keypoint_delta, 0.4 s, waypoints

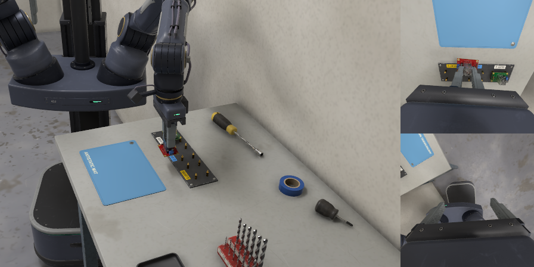R -468 409 1154, 0 100 0, -99 0 -12, 110. L -37 634 964, 3 100 1, -38 0 92, 19. Base. Camera 720, 4 53 84, 100 -7 0

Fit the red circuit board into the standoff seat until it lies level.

R500500500 L570509485495499492494499505 B500500500
